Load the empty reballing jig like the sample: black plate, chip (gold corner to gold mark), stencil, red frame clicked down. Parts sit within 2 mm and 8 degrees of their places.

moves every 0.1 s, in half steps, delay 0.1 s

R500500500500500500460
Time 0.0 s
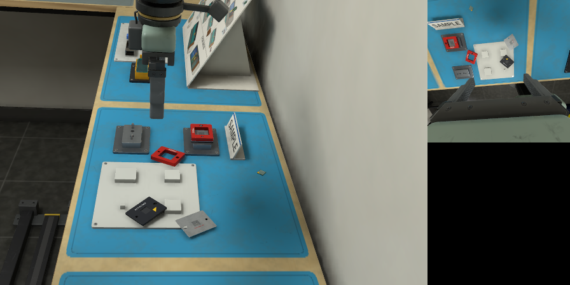C534 R481601432500600500508500400110e424513368

R500500498500498500460
R499502496500492498464
R496514491499478496500
R492532481501460494500
R490562473500446490500
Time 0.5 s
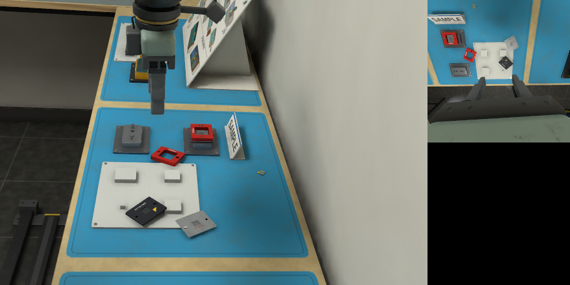C534 R480605430503600500525499403060e422513367

R489596468498434488500
R492622469496434489500
R492636471494442489500
R492626479494458493500
R494602489497476496500
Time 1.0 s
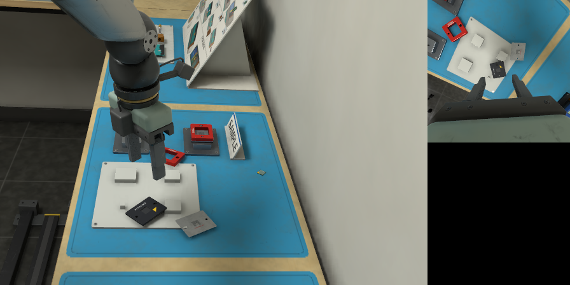C534 R477637423512599500571492430060e432516369

R497568496500490498500
R500536500
R500514500
hold
hold
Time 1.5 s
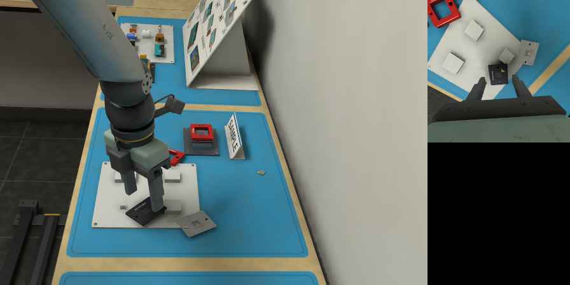C534 R477647422513599501574491433060e437519373

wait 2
R500508500
R502516500
R502522500
R502522500
R502520500
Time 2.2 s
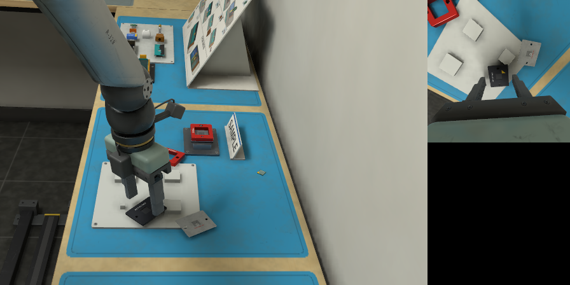C534 R477650422513599501574491433060e440521375

R502514500500500500494
R502510500
R502506500
hold
hold
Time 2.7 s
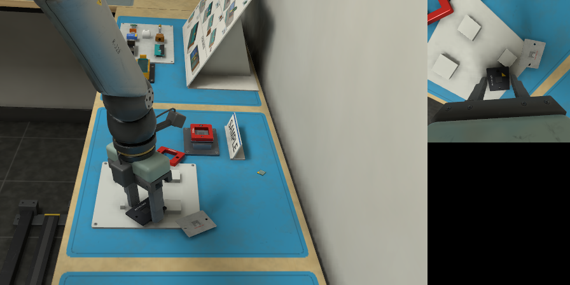C534 R478653422513599501574491433054e442522376

R500500500500500500491
hold
hold
hold
R500492500
R498484502
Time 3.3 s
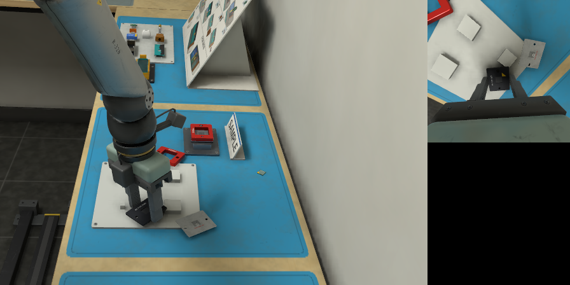C534 R478653422513599501574491433048e441522376

R497468507500496500500
R495460517500492500500
R489466545498482502500
R482482573497472505500e520514516
R479494594495464507500e535528532
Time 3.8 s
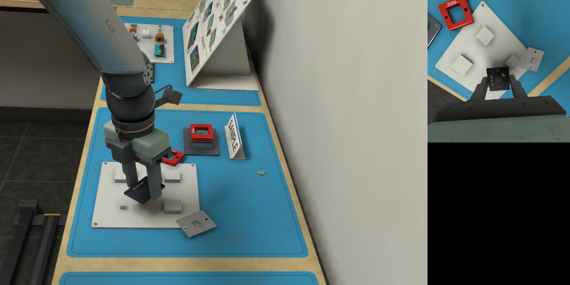C534 R476645432511599501582491444048e440521375

R475498607495458507500e540536545
R472500612495456507500e540542553
R474500612497456507500e536546556
R474500612499456506500e533550559
R474502610499458506500e529554561
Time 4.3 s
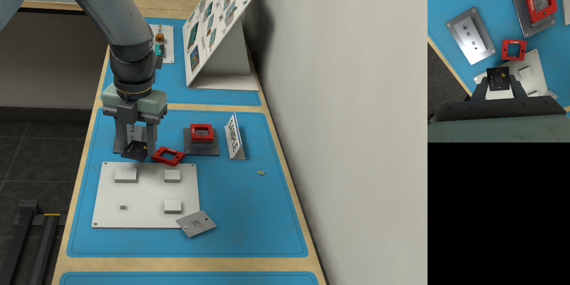C534 R468645462504600500598496482048e450533390

R475502599499462506500e524552558
R480504582499468504500e517548552
R487506554500478502500
R493510528500490502500
R498506509
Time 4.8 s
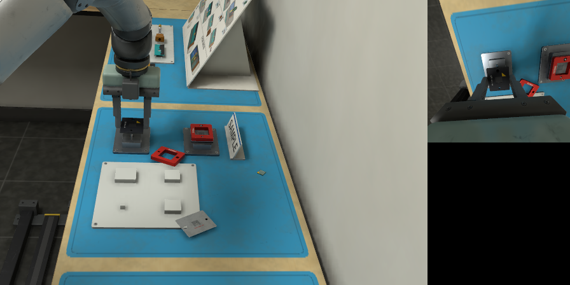C534 R464646481500600499600500507048e455544402

R500504502
hold
hold
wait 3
R500502500500498500500
R500506500498496500500
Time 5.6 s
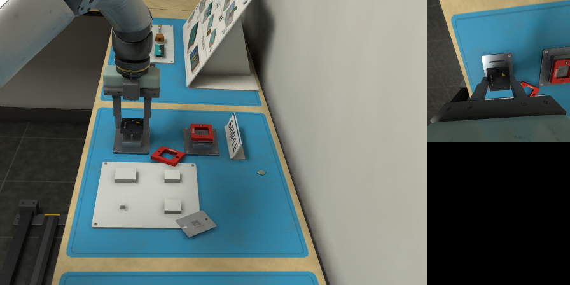C534 R464647481500600499600500508048e455545402

R500508500
R500510500
R500510498
R500512498
R500512500
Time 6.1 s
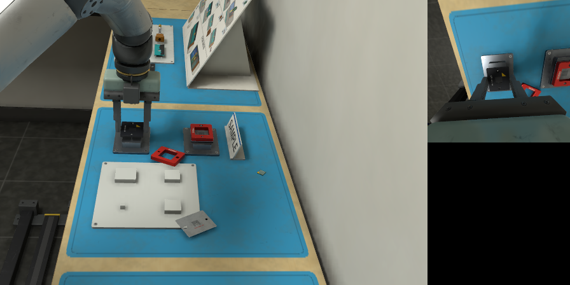C534 R464649481500600499600500509048e455546403

R500510500
R500506500
R500504500
hold
hold
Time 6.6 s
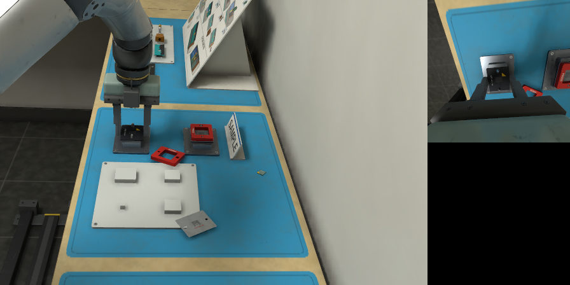C534 R464651481500600499600500509048e456547403

R500502500500500502510
hold
R500500500
hold
hold
hold
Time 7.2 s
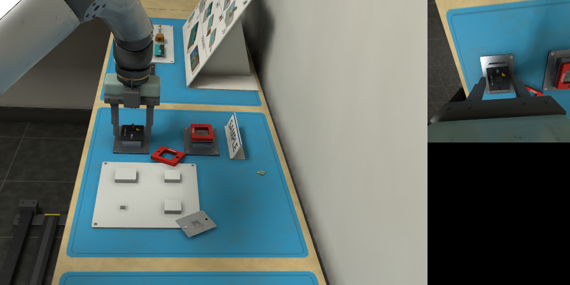C534 R464651481499600499600501509058e456547403

R500492500
R500484500500502500500
R506468499500506500500
R515458495500514498468
R538464488500534498500
R560480482500556500500
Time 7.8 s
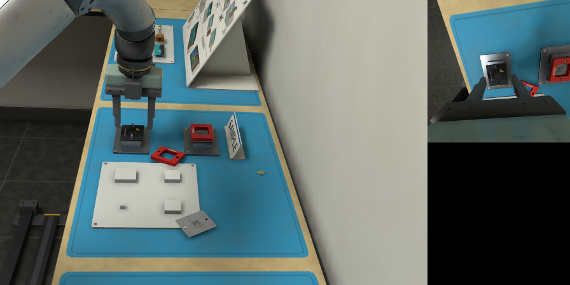C534 R466644480500600499600500500029e454543401

R579490478500572500500
R588496474500582498500
R592500473500586498500
R594502472500588500500e519514494
R594502472500588500500e522518496
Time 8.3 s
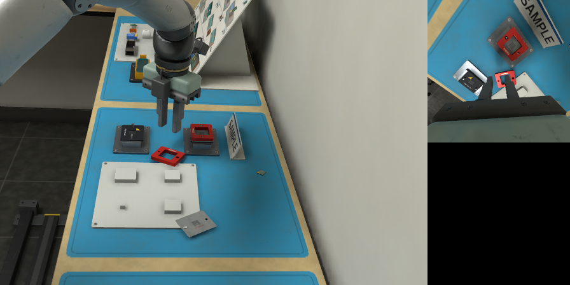C534 R489642473500600499574500433026e457545399

R594500470500586498500e518520500
R592500473500586498500
R592500473500586498500
R592502473500588500500
R590502473500586500500
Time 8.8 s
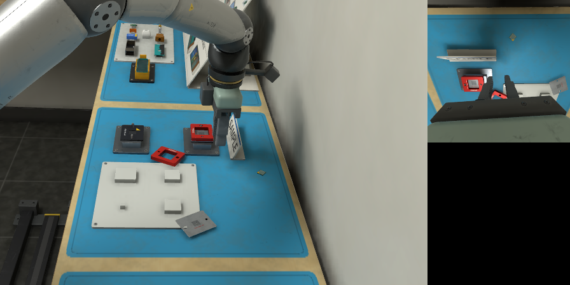C534 R515642465500600499500499400026e463552400

R583508475500576498500
R569516480500564498500
R544530487502542498500
R523540493500522500500
R507534496500508500500
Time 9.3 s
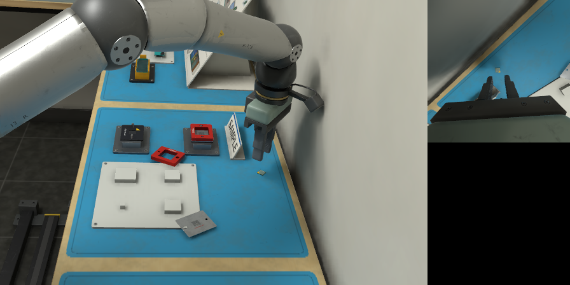C534 R533647460500600500445500417026e468563402

R502522500
R498508500
hold
hold
R500500500
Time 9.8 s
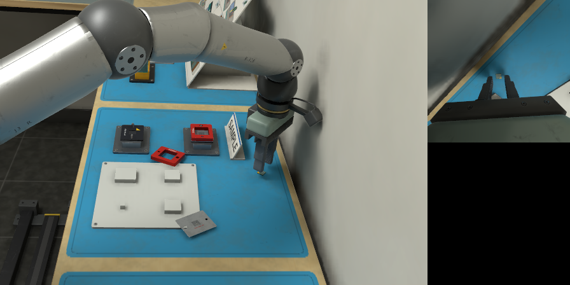C534 R533651460500600500443500418026e469564403

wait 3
R500506500
R500510500
R500514500
R500516500
R500514500
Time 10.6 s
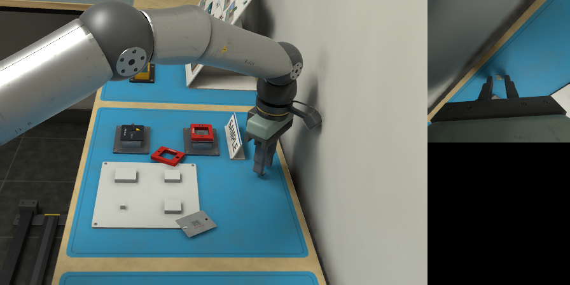C534 R533653460500600500443500418026e469566403

R500510500500500500493
R500506500
R500504500
R500502500
R500502500500500500493
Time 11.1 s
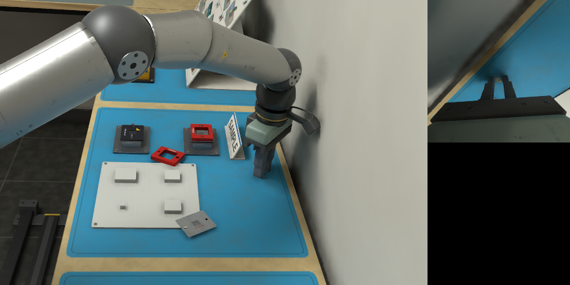C534 R533655460500600500443500418019e469566403

hold
hold
hold
R500494500
R500484500
R496462503500496500500
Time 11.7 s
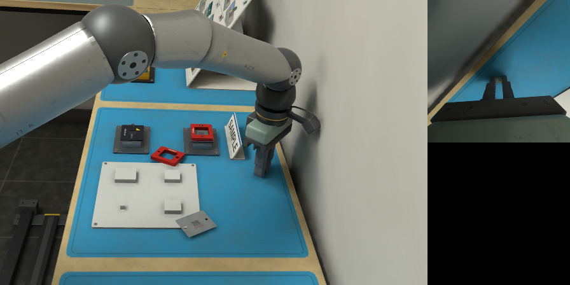C534 R533654460500600500443500418014e469566403

R491444504500486500500
R479444506500466500500
R465458509500444500500
R454476514500428500500e490466482
R448490517500418500500
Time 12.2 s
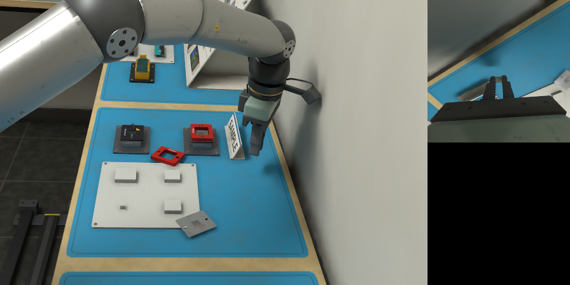C534 R526642462500600500480500402014e466556400

R448498515500414500500
R444500518500412500500
R444500518500412500500
R446500515500414500500
R446500515500414500500
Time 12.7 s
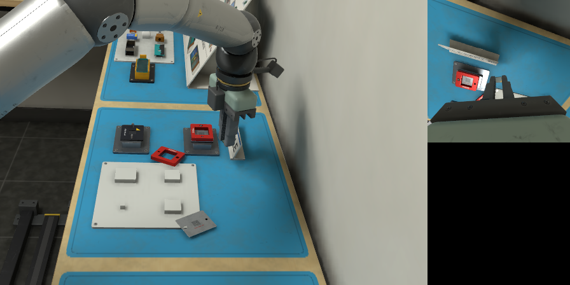C534 R511642467501600500559500419014e463550397

R446500517500414500500
R444500518500412500500e502494489
R446500515500412500500
R446500515500414500500
R444500518500414500500
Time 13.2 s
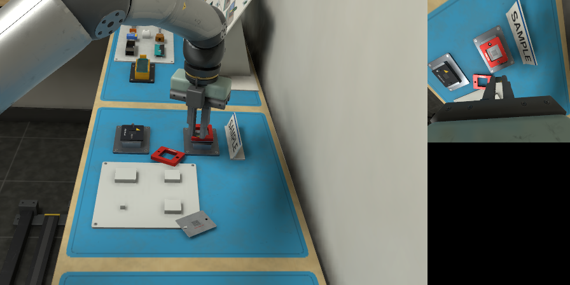C534 R496642471501600500599499490014e463548394

R446500517498414500500
R446500517498414500500
R444500518500412500500
R446500515500412500500e509508496
R446500515500414502500
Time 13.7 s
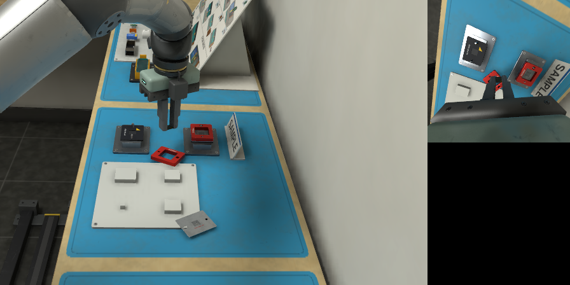C534 R480642476501600500574499567014e463548394

R446500517500414502500
R446500517500414500500
R448500515500418500500
R456502513500430500500
R466502511500446500500
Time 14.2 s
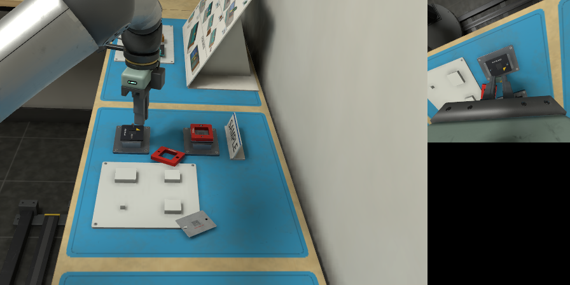C534 R466642480500600500506500600014e464551396

R479506506500468500500
R490510502500486500500
R498522500
R500532500
R500528500e509518504
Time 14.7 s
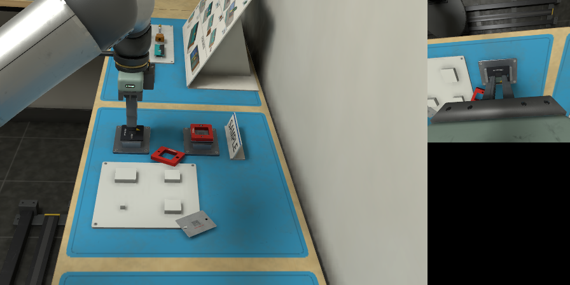C534 R463647481500600500491500600014e465553397

R500516500
R502506500500500500500
hold
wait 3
R500502500
R502504500498500500500
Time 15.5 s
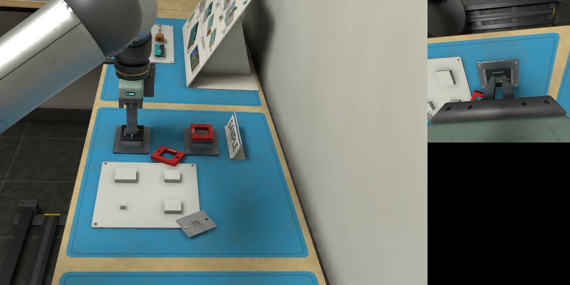C534 R464649481500600500491500600014e466555398

R502506500
R500506500
hold
R500502500
R500502500
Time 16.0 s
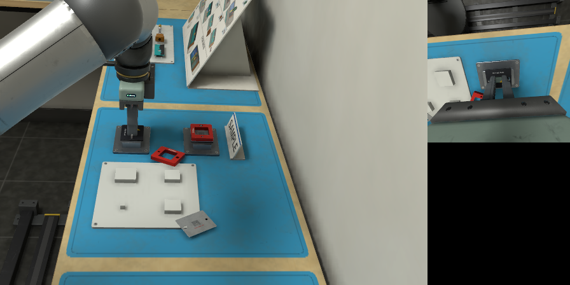C534 R464650481500600499491501600014e466556398

hold
hold
R500500500500500502503
hold
R500500500500500500500
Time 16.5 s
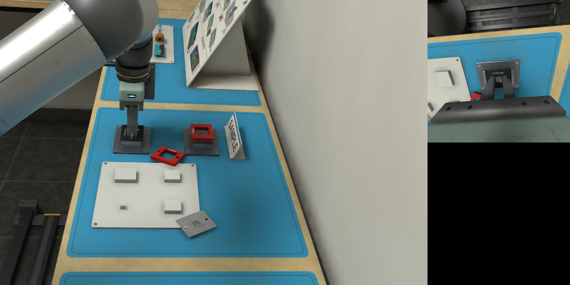C534 R464650481499600499491501600017e467556398

hold
hold
hold
R500494500
R500486500
R505480493500504500500
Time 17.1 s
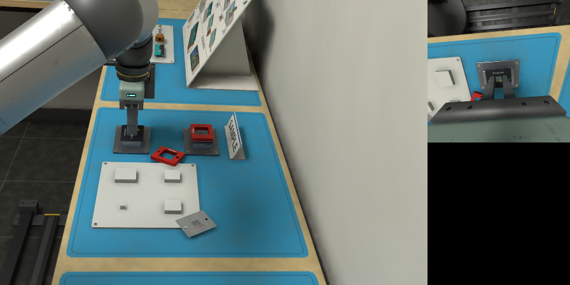C534 R464649481500600499491501600017e466555398

R510478482500508500500
R524486458500518500500
R538496435500530500540
R550500414500542500540
R557500402500546500540
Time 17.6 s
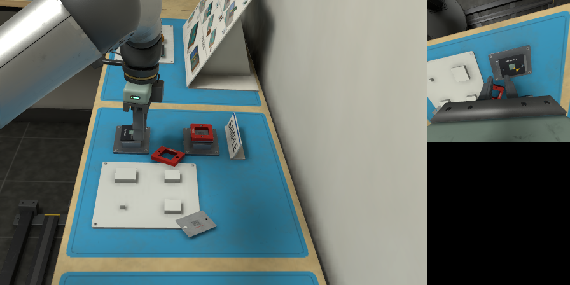C534 R472646467500600500514500599056e467548386

R561500398500548500515e502468422
R561500398500550500500e499470425
R559500398500548500500e492470430
R559500398500548500500e488474433
R561500398498548500500e487478437
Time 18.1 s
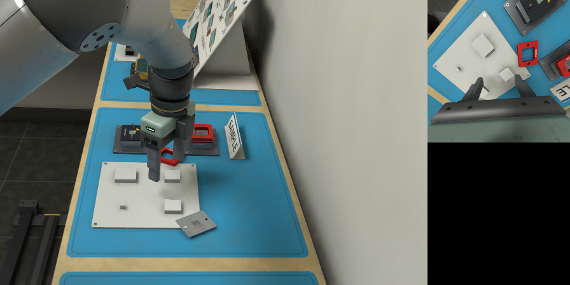C534 R488646439500600500557500582071e465539365

R559500400498548500500e488482443
R553504409500542500500
R543508424500536500500
R529514451500524498500
R516518476500512498500
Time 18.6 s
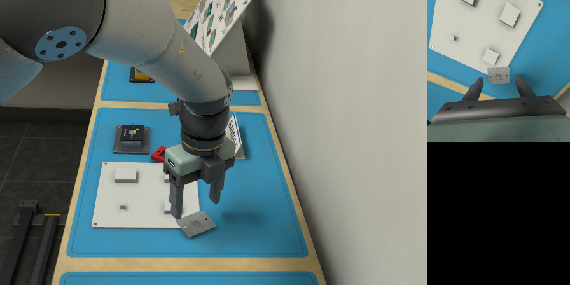C534 R501648417500600500582500557071e463536354

R506516491
R502512498
hold
hold
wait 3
R500506500
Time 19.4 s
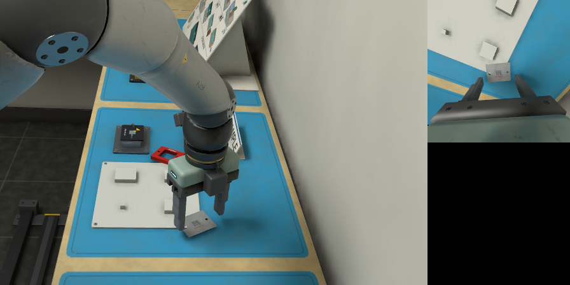C534 R502650416500600500583500555071e464537354

R500512500
R500514500
R500516500
R500514500
R500510500500500500493
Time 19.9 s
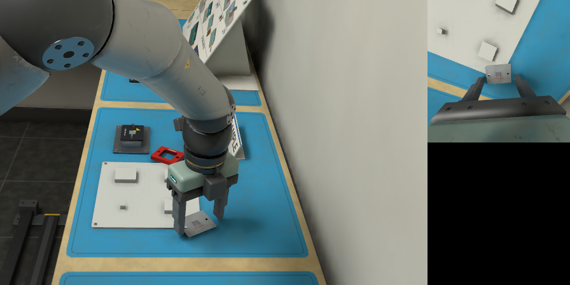C534 R502654416500600500583500555071e465539355

R500506500
R500504500
hold
R500500500500500500492
hold
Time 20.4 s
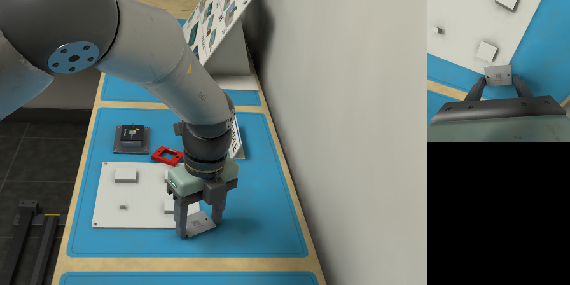C534 R502655416500600500583500555057e466539355

hold
hold
R500494500
R498484502
R497468507500506500500
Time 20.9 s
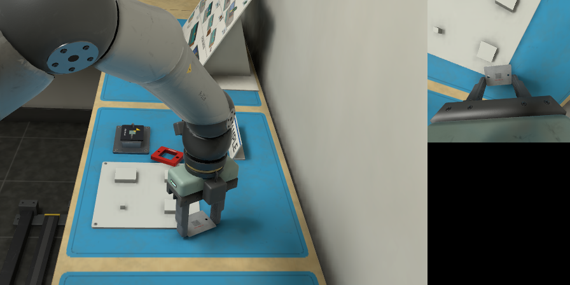C534 R502654416500600500583500555056e465538355

R496464509500508500500
R497480505
hold
hold
R504500497500498500515
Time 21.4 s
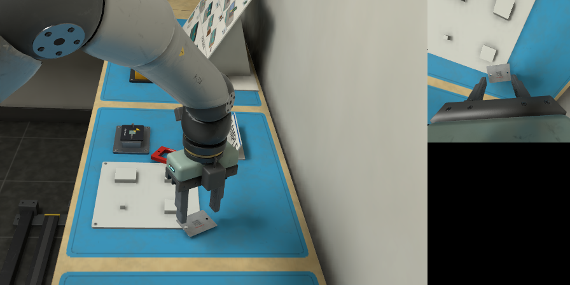C534 R501648417500600500585500552056e463536355

R505502495500496500500
R507506493500494500500
R505508493500494500500
R503508495
hold
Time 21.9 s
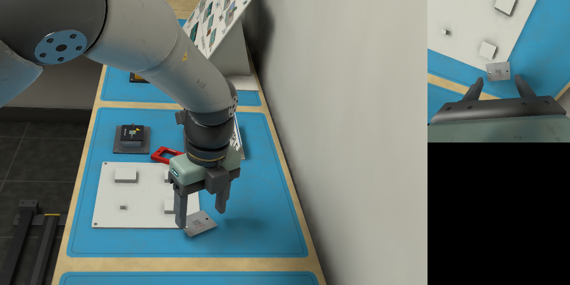C534 R502650416500600500583500556071e464537354

R500502500
hold
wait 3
R500506500500498500500
R500512500
R500516500
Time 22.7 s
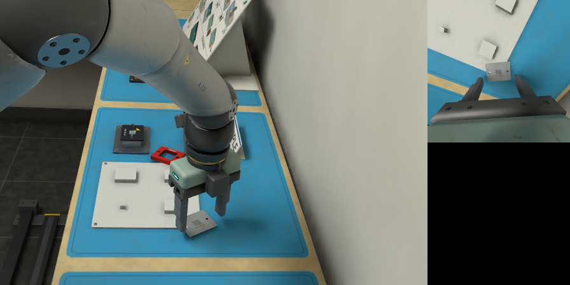C534 R502651416500600500582500557071e465538354

R500516500
R500514500
R500512500500500500493
R500508500
R500504500
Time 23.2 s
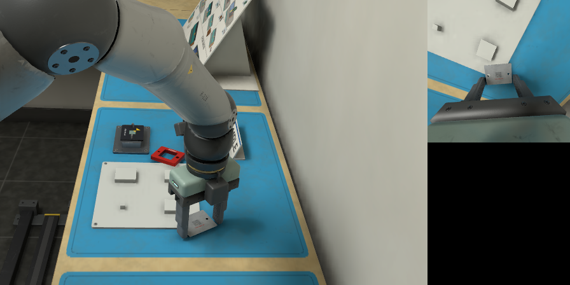C534 R502655416500600500582500557064e466540355

hold
R500500500500500500491
hold
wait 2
R500494500
R500484502
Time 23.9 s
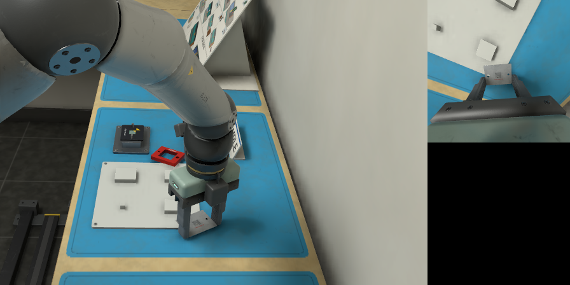C534 R502655415500600500582500557058e466539355

R497466507500504500500
R491454514500512500500
R476462533500532500500
R465478556500552500500
R454490575500566500500
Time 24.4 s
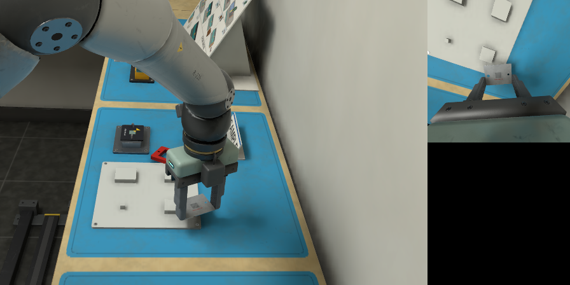C534 R499646421500600500591500541058e460534360

R446496583500576500500
R442500587500580502500
R444500587500580502500
R444500587500582500500e476502572
R442500587500582500500
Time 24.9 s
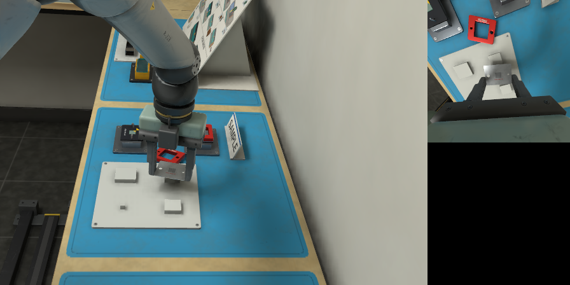C534 R484645444500600500595500470058e453532381

R444500587500580500500
R444500587500580500500
R444500587500582500500
R446500585500580500500
R451500578500572500500
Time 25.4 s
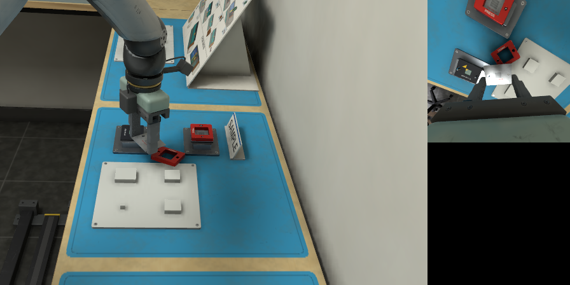C534 R469645468500600500547500412058e444534401

R458502564500560500500
R472506541502540500500
R486510521502520500500
R498508509
R500504502500502500500
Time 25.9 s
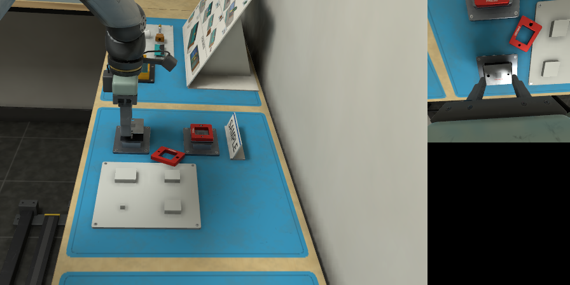C534 R461647481500600500509500400058e439537409

hold
hold
R500502500
hold
hold
